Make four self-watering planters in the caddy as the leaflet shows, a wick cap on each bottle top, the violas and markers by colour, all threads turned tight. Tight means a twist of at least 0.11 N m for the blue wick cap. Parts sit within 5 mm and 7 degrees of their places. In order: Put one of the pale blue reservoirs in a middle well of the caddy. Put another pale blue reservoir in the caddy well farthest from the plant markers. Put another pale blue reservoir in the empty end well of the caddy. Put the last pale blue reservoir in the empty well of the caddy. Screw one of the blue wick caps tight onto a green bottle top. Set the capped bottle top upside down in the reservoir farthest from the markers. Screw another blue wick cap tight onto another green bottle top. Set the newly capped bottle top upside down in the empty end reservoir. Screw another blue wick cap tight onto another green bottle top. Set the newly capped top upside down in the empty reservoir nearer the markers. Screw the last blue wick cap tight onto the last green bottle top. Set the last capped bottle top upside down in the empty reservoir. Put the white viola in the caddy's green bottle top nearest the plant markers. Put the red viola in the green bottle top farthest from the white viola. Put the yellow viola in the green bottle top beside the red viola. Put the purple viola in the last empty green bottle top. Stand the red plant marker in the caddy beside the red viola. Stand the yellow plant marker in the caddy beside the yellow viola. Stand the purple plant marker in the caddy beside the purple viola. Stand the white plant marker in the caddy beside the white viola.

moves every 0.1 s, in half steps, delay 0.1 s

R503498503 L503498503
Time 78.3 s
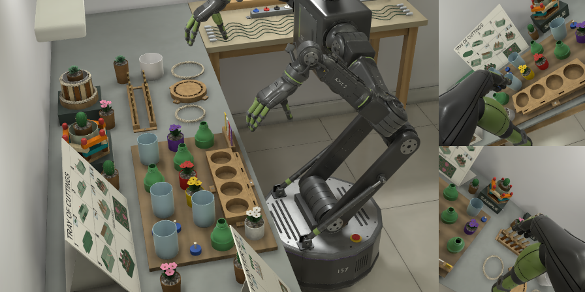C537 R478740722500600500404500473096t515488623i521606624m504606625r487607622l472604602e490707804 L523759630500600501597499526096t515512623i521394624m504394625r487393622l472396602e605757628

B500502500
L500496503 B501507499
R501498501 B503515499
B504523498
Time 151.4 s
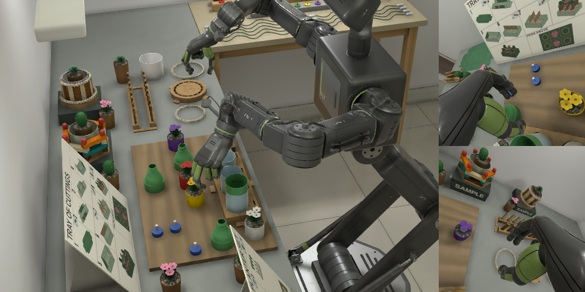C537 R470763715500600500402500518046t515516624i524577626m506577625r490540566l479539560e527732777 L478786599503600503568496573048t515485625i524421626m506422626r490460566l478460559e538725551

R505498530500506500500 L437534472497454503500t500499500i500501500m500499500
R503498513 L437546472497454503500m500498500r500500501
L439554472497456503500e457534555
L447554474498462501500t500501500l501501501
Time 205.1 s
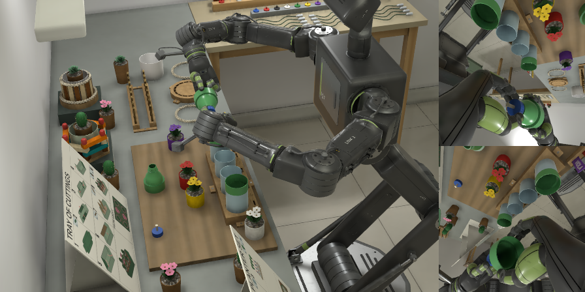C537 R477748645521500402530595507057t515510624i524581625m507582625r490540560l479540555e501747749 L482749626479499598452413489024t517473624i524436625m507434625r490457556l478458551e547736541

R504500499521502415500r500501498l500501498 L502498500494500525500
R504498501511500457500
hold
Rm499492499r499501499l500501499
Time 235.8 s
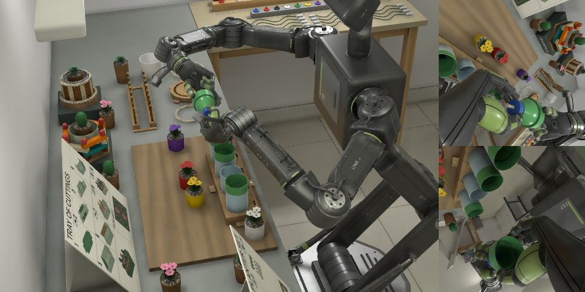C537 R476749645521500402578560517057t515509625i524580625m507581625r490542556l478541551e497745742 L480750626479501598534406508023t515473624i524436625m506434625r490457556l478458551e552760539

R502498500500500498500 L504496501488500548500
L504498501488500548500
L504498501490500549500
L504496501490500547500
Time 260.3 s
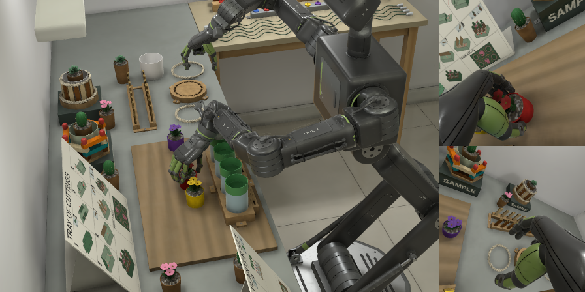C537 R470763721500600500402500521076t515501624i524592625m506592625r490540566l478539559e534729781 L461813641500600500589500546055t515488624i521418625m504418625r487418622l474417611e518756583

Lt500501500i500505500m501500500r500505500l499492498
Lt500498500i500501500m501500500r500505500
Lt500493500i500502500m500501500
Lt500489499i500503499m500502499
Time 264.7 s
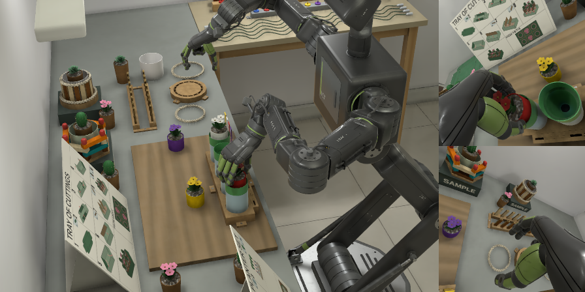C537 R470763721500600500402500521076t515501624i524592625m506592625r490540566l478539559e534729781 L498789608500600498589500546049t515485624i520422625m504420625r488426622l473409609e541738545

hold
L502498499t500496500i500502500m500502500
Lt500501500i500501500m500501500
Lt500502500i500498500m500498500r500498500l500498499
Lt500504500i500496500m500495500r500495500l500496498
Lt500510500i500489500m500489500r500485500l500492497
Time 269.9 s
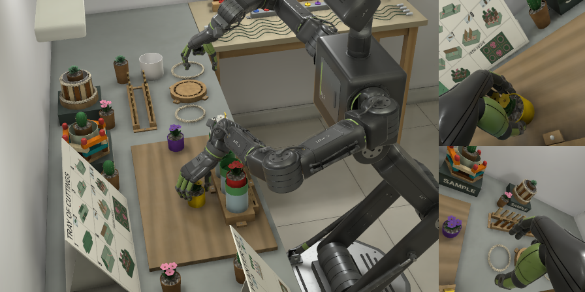C537 R470763721500600500402500521076t515501624i524592625m506592625r490540566l478539559e534729781 L467814621500600500594500534050t515486624i521422625m504421625r488427622l473425609e527751562

L504476499i500506500
L508452500
L512428501
L514410503e502452492
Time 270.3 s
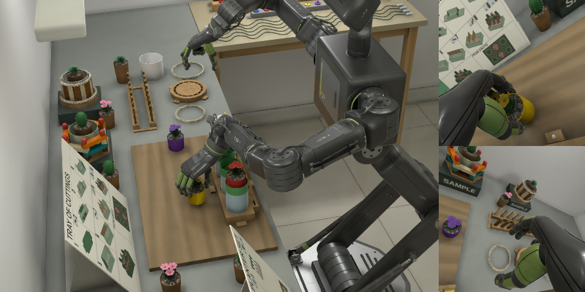C537 R470764721500600500402500521076t515501624i524592625m506592625r490540566l478539559e534729781 L468809621500600500594500534049t515486624i521423626m504421626r488428622l473426609e527749561

L517398504502500500500e503446495
L525400506e505446495
L535410507
L551430511
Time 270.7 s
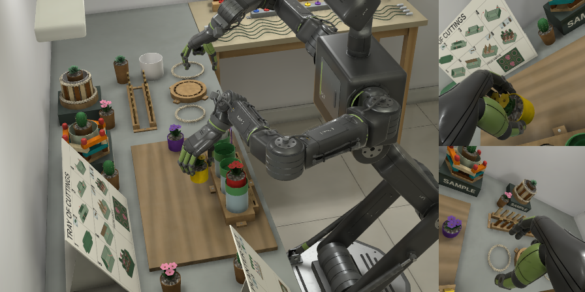C537 R470764721500600500402500521076t515501624i524592625m506592625r490540566l478539559e534729781 L472789622499600500594500534049t515486624i521423626m504421626r488428622l473426609e528738559

L570452518
L579478522
L578500519500502500500e502490500
L562512516
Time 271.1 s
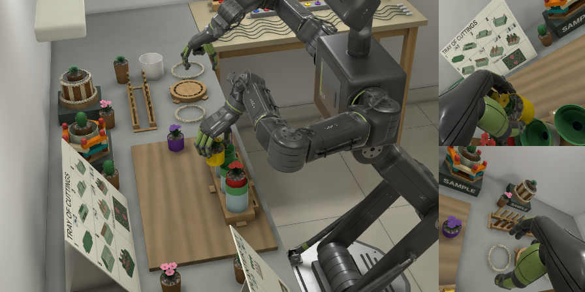C537 R470763721500600500402500521076t515501624i524592625m506592625r490540566l478539559e534729781 L485778625499600500594501534049t515486624i521423626m504421626r488428622l473426609e530732559

L539512510
L521510505
hold
hold
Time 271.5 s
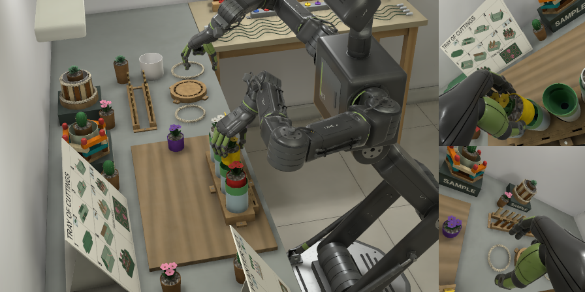C537 R470763721500600500402500521076t515501624i524592625m506592625r490540566l478539559e534729781 L495781627499600500594501533049t515486624i521423626m504421626r488428622l473426609e529732559

hold
hold
L500500498498500500500
L499502498496500499500
L499506498494500499500
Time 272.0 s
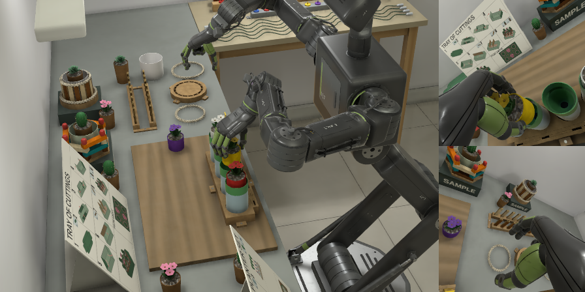C537 R470763721500600500402500521076t515501624i524592625m506592625r490540566l478539559e534729781 L495781627500600499594501533049t515486624i521423626m504421626r488428622l473426609e529732559

L500506498
L502508499
L502508499
L502508499
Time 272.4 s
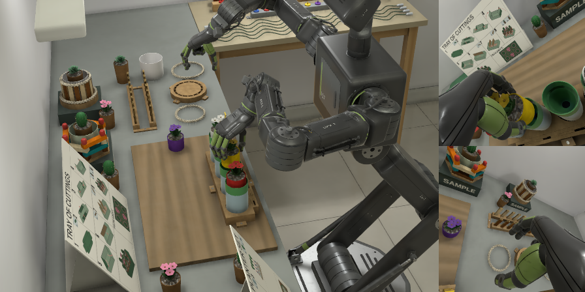C537 R470764721500600500402500521076t515501624i524592625m506592625r490540566l478539559e534729781 L494783627500600497594501533049t515486624i521423626m504421626r488428622l473426609e528733560

L502508499
L502508499
L502508499
L502508499
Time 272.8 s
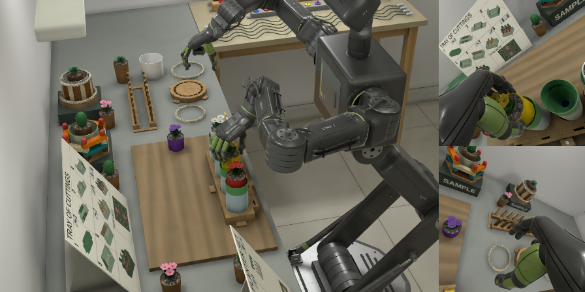C537 R470763721500600500402500521076t515501624i524592625m506592625r490540566l478539559e534729781 L494785627500600497594501533049t515486624i521423626m504421626r488428622l473426609e528734560

L504508499
L504508499
L502508499
L502508499
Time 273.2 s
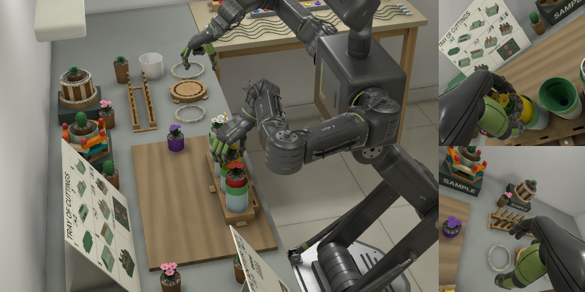C537 R470763721500600500402500521076t515501624i524592625m506592625r490540566l478539559e534729781 L494787627500600497594501533049t515486624i521423626m504421626r488428622l473426609e528736560

L502508499
L502506499
hold
hold
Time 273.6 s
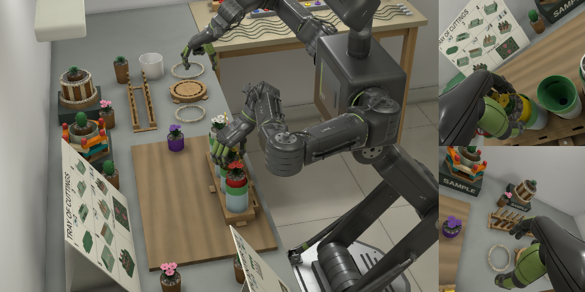C537 R470763721500600500402500521076t515501624i524592625m506592625r490540566l478539559e534729781 L494790627500600497594501533049t515486624i521423626m504421626r488428622l473426609e528737560

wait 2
Rt500497500i499504500m500502500r500500504l501500501
Rt500492500i498508500m499507500r499501525l501497515
Rt500489499i498509500m498511500r497525550l499509538
Rt500490499i498509499m498512500r496558551l494542547
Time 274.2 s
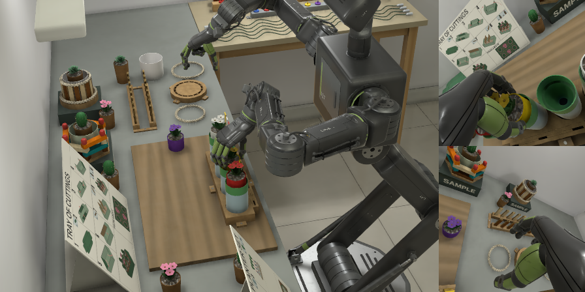C537 R470763721500600500402500521087t515496624i523599625m506597626r490539581l479536568e534729781 L494790627500600497594501533049t515486624i521423626m504421626r488428622l473426609e528737560

Rr498560531l492563530
Rr500544507
Rr501517498l499526494
Rr500508498l500510495
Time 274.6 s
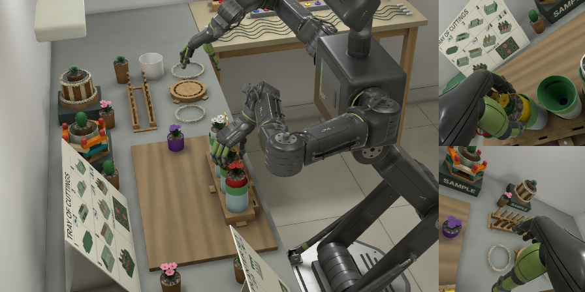C537 R470763721500600500402500521096t515488623i521605625m504606626r487602623l472596607e534729781 L494790627500600497594501533049t515486624i521423626m504421626r488428622l473426609e528737560

R498498491500498500500t500515502i500488501m500488500r500491499l500496502 Lt501496500i500503500m500502500
R490498481500496500500 Lt500501500i500501500m500501500
R478498466500492500500t500513501i500488500m500489500r500489500l500495502 L502492499t500502500i500498500m500498500r500498500l500498500
R466498446502486500500t500502499i500498499l500498501 L502478499t500504500i500496500m500495500r500495500l500495500
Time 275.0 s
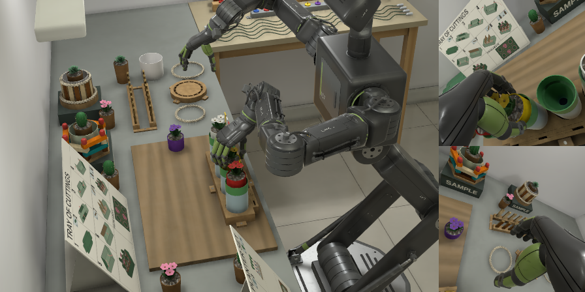C537 R468764718500600499402500519078t515501625i521593626m504596626r487596622l472593608e532729780 L494789627500600497594501533051t515488625i521422626m504421626r488428622l473426609e528737560

R457506434502482500500t500501500i500498500m500496500r500496500 L501458494t500508500i500489500m500490500r500486500l500487500
R453520431500482500500t500503500i500498500m500498500 L502438490500498500500t500506500i500491500m500493500r500486500l500487500
R458540436500484502500t500501500i500499500m500497500e454490460 L504428476t500503500i500495500e518458484
R464560446500484502500t500505500i500497500m500500499 L506430458502496500500e535454468
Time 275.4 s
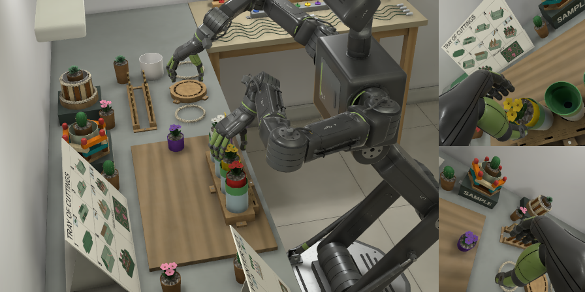C537 R458767704501600500400501506072t515504625i521590625m504592626r487591622l472592608e522724771 L494779626500600497594501534067t515494625i521413626m504412626r488414622l472412609e529733560

R471574451500486502500t500499500i500501500m500499500 L507436438502494500500e553450452
R474584456500488500500 L506448419502492500500e564466444
R477584461500490500500 L507458407502492500500e571486437
R480578466500492502500 L506468403502492500500
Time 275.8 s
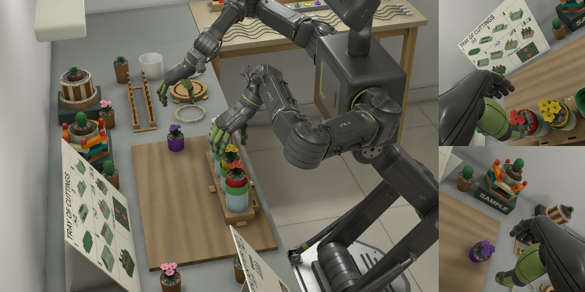C537 R451784694501600501400501496071t515504625i521590625m504591626r487591622l472592608e513726763 L495767611500600498592501539066t515494625i521413626m504412626r488412622l473411609e539723550

R487564476500494502500 L506478401500490500500
R493544488 L507488399500490500500
R499526496 L506494403502490500500
L506496411502492500500
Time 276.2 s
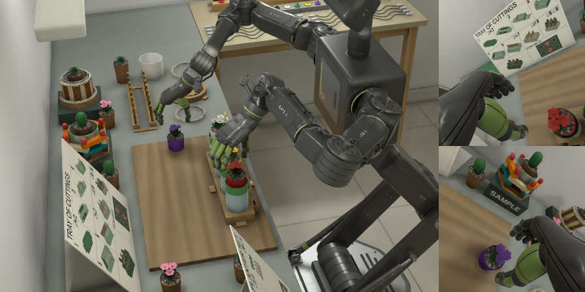C537 R448797689500600501400500492072t515504625i521591625m504591626r487591622l472592608e508732759 L495763589500600499589500545066t515494625i521413626m504412626r488412622l473411609e555726537

L506498427500494500500
L504500451500496500500
R500498502 L503500472500496502500
Le509496498
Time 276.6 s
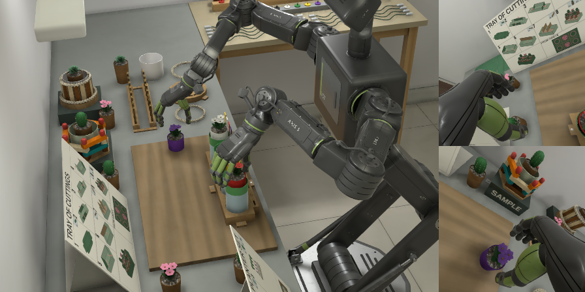C537 R448797689500600500400500493072t515504625i521591625m504591626r487591622l472592608e507732758 L495763575500600501587500548066t515494625i521413626m504412626r488412622l473411609e567730531

hold
L501496502
hold
R502504500500498500500i500499500r500497500l500497501
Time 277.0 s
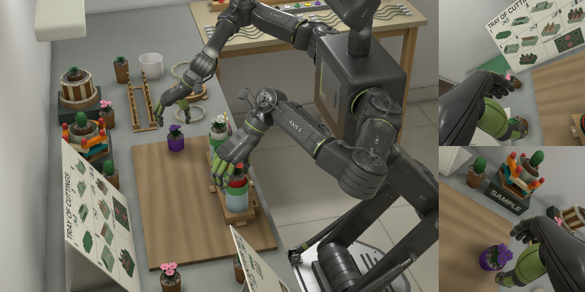C537 R447797689500600500400500493072t515504625i521591625m504591626r487591622l472592608e507732758 L495763575499600500587501549066t515494625i521413626m504412626r488412622l473411609e568730530

R500516498t500505500i500497500m500498500
R500532498t500499500i500499500m500500499
R500548498t500504500i500497500m500498500
R502550500498498500500t500499500i500499500m500499500
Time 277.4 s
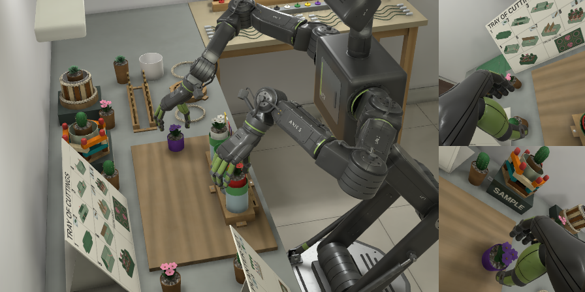C537 R447803689500600500400500492069t515505625i521589625m504590625r488588622l472589609e507734758 L495763575499600500587501549066t515494625i521413626m504412626r488412622l473411609e568730530

R502544500t500505500i500497500m500498500
R502532500t500500499i500499500
R502520500t500502500i500498500
R502508500t500498500i500501500
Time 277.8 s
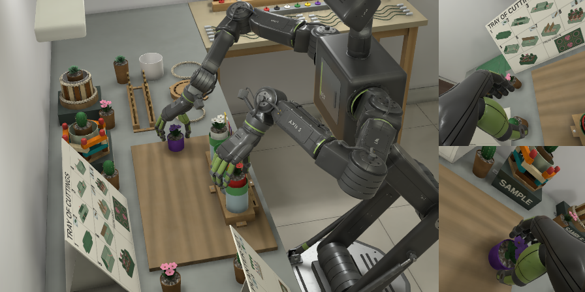C537 R447811689501600500400501491064t515508625i521587625m504588625r488588622l472589609e505739757 L495763575499600500587501549066t515494625i521413626m504412626r488412622l473411609e568730530

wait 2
R502498500
hold
Rt500503500i500495500m500495500r500495500l500495500
hold
Ri500495500m500495500r500495500l500496500
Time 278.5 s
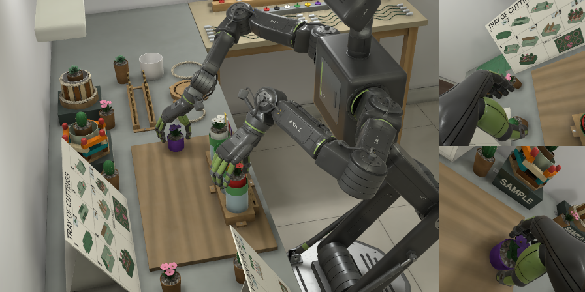C537 R447813689500600500400500491065t515507625i521587625m504587625r488587622l472588609e505739757 L495763575499600500587501549066t515494625i521413626m504412626r488412622l473411609e568730530

Rt500503500i500495500m500495500r500495500l500496500
Rt500503500i500495500m500495500r500495500l500495500
Rt500503500i500495500m500495500r500495500
Rt500503500i500495500m500495500r500495500l500496500
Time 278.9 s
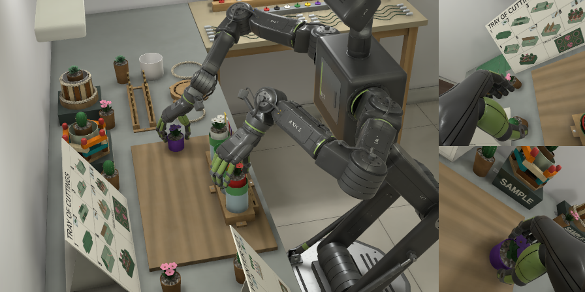C537 R447813689500600500400500491055t515510625i521580625m504580625r488580622l472581609e505739757 L495763575499600500587501549066t515494625i521413626m504412626r488412622l473411609e568730530

Rt500504500i500495500m500495500r500495500l500495500
Rt500502500i500499500m499500500r500495500
Rt500507499i500498499m500500499
Rt500510499i500497499
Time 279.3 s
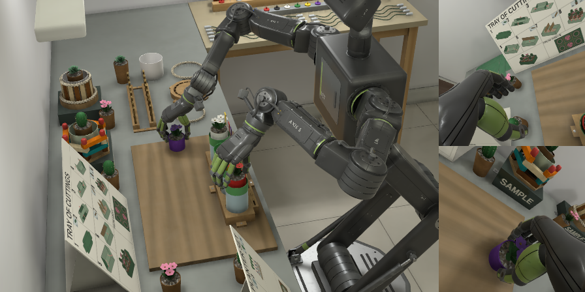C537 R447813689500600500400500491051t515511625i521576626m504577625r488574622l472576609e505739757 L495763575499600500587501549066t515494625i521413626m504412626r488412622l473411609e568730530

Rt500509499m500498499
R504492499i500494500m500495500r500498500l500498500
R507478498i500493500
R511458490e500478498
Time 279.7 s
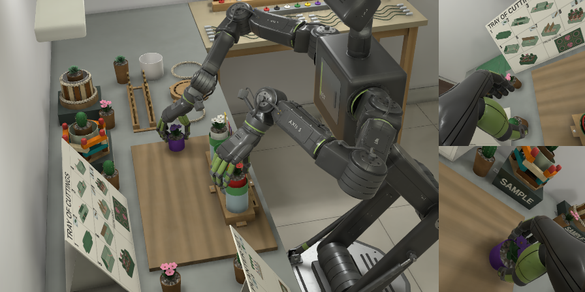C537 R447812689501600500400501491050t515513624i521577625m504578625r488572622l472575609e505739757 L495763575499600500587501549066t515494625i521413626m504412626r488412622l473411609e568730530

R517438482t501509499i500494499e500464494
R525424473e501462496
R533414469
R535410466
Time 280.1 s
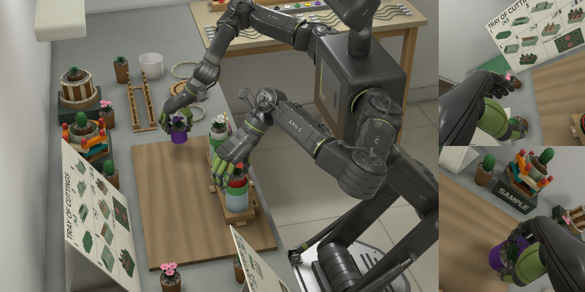C537 R451800685500600500400500491049t515512624i521576625m504577626r488571622l472573609e506733756 L495763575499600500587501549066t515494625i521413626m504412626r488412622l473411609e568729530

R536408464
R536408464500502500500
R536408464
R536412464500500500500
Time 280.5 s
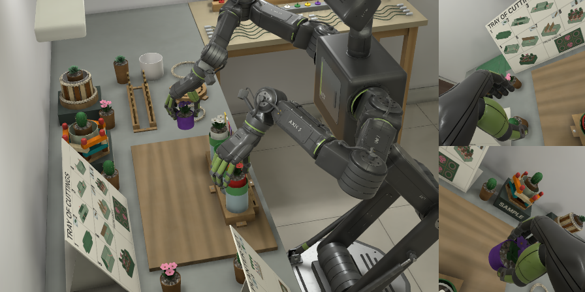C537 R458781677500600500400500492049t515512624i521576625m504577626r488571622l472573609e506724753 L495763575499600500587501549066t515494625i521413626m504412626r488412622l473411609e568729530

R538416462e501450469
R544430455e500450461
R552448447
R560470441
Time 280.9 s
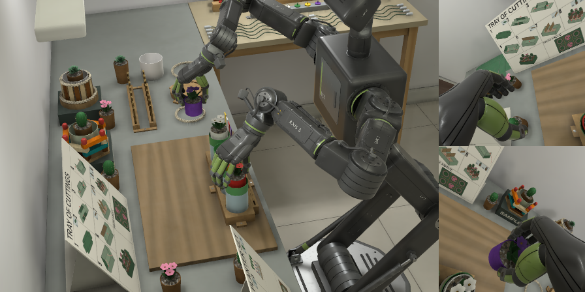C537 R467764668500600500400500492049t515512624i521576625m504577626r488571622l472573609e506714747 L495763575499600500587500549066t515494625i521413626m504412626r488412622l473411609e568730530

R566486434
R568498433
R566506434
R557520444500500500500
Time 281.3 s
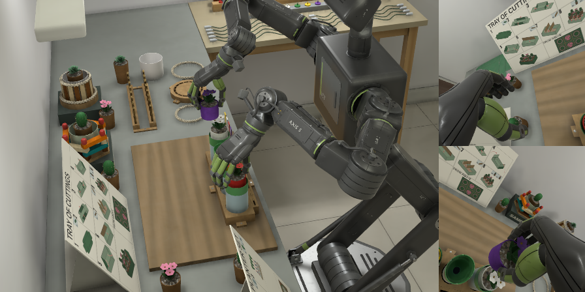C537 R480760654500600500400500492049t515512624i521576625m504577626r488571622l472573609e503707733 L495763575499600500587501549066t515494625i521413626m504412626r488412622l473411609e568730530

R543542461
R526560480e487514460
R512572493
R504566501
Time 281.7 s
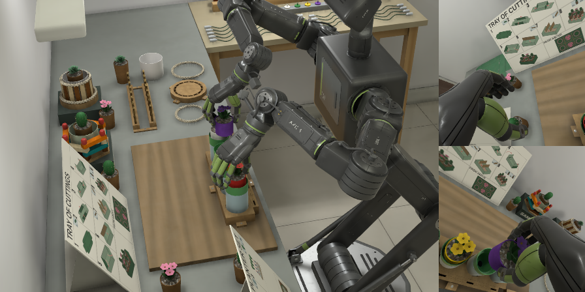C537 R490769644500600500400500492049t515512624i521576625m504577626r488571622l472573609e500707721 L496763574499600500587501549066t515494625i521413626m504412626r488412622l473411609e568729530

R501548502
R501526502
hold
hold
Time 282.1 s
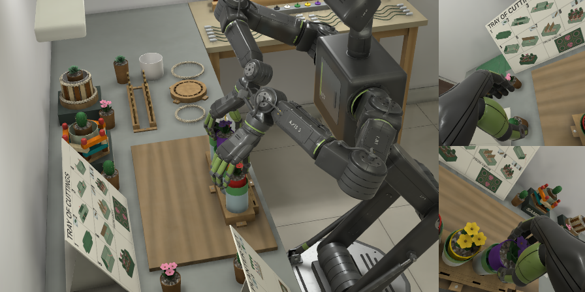C537 R490780644500600500400500492049t515512624i521576625m504577626r488571622l472573609e497713718 L495763575499600500587500549066t515494625i521413626m504412626r488412622l473411609e568729530

hold
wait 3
R501498504
hold
R501498504
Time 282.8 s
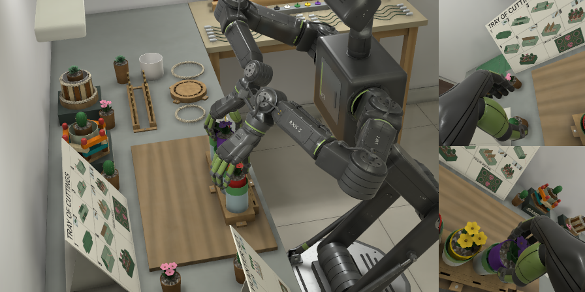C537 R490780644500600500400500492049t515512624i521576625m504577626r488571622l472573609e497713719 L495763575499600500587500549066t515494625i521413626m504412626r488412622l473411609e568729530

hold
hold
Rt499509500m501496499
R498500501502500500500
R496504501506500501500
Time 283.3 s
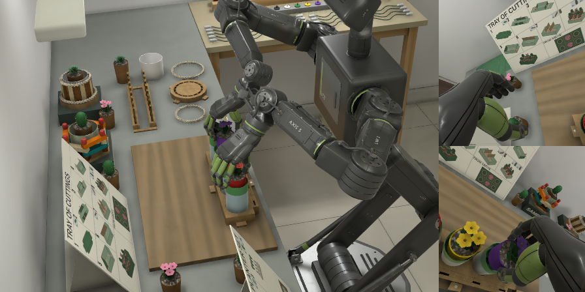C537 R490780644500600500400500492049t515512624i521576625m504577626r488571622l472573609e497713719 L495763575499600500587501549066t515494625i521413626m504412626r488412622l473411609e568729530

R496508501
R500508502
R501508504
R501508504t501510499i499495500
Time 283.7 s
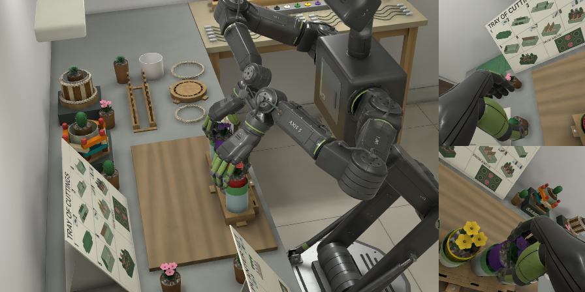C537 R489782644500600503400500492049t514512625i521576625m505577625r488571622l472573609e497713717 L495763574499600500587500549066t515494625i521413626m504412626r488412622l473411609e568729530

R501508502
R501508502
R501510502
R501510502
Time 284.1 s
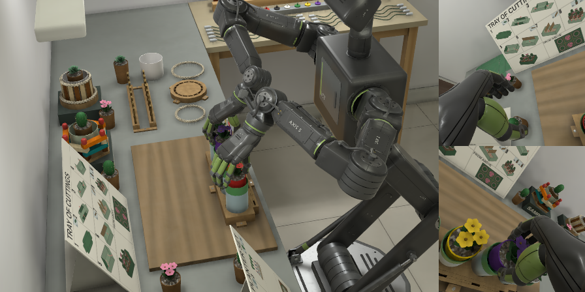C537 R489784644500600503400500492049t515512625i521576626m505577625r488571622l472573609e496715717 L495763575499600500587501549066t515494625i521413626m504412626r488412622l473411609e568729530

R503510503
R503508503
R501508502
R501508502
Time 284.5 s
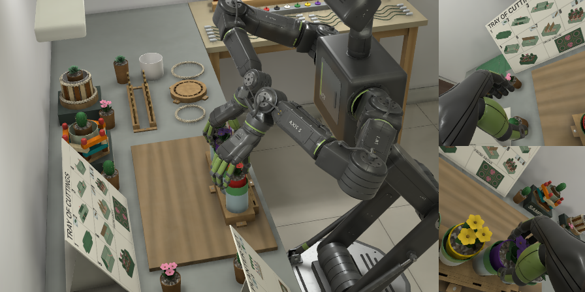C537 R489787644500600503400500492049t515512625i521576626m505577625r488571622l472573609e496716716 L495763575499600500587501549066t515494625i521413626m504412626r488412622l473411609e568729530

hold
hold
hold
Rt501505500i500497500m500498500
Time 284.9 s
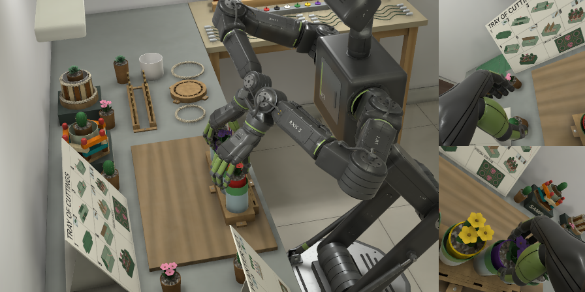C537 R489788644500600503400500492049t515512625i521576626m505577625r488571622l472573609e496717716 L495763575499600500587501549066t515494625i521413626m504412626r488412622l473411609e568729530

Rt499500500i500499500m500499500
Rt500498500i500502500m500502500r500502500l500502500
Rt500496500i500504500m500504500r500505500l500505500
Rt500492499i500512499m500511499r500514500l500514500
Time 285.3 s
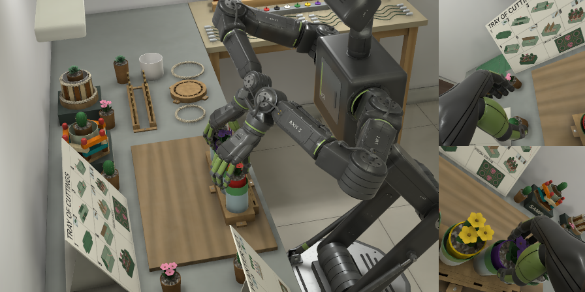C537 R489788644500600503400500492052t515511625i521577626m505578626r488571622l472573609e496717716 L495763575499600500587501549066t515494625i521413626m504412626r488412622l473411609e568729530

Rt500493500m500509500r500514500l501513500
Rt500498500i500507500m500505500r500512500
Ri500501500l501502500
R501490502r500502500l500502500
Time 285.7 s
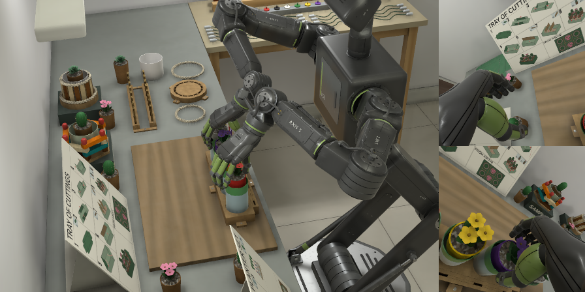C537 R489788644500600503400500492069t515504624i521588625m504588626r488586622l473588609e496717716 L495763575499600500587501549066t515494625i521413626m504412626r488412622l473411609e568729530

R501474502
R500450500
R500426500
R501424502
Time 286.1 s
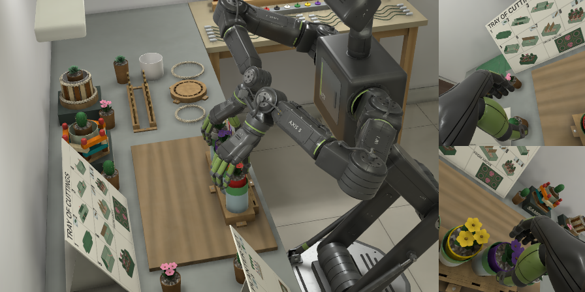C537 R489783644500600503400500492066t515506625i521587625m504587626r488588622l473589609e497714717 L495763575499600500587500549066t515494625i521413626m504412626r488412622l473411609e568729530

R501440502
R501464502
hold
R501496502
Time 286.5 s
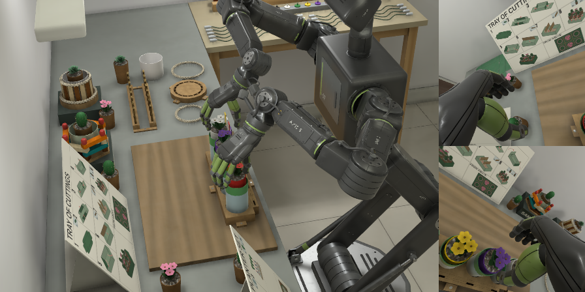C537 R489771644499600503400500492066t515506625i521587625m504587626r488588622l473589609e499708719 L496763575499600500587501549066t515494625i521413626m504412626r488412622l473411609e568729530

hold
R501498502
Ri500501500
Rt501496500i499505500m500488496r500493499l500501500
Rt500489500i496512500m500469482r500472490l502482501
Rt500484499i495515499m501462463r502455466l506457488
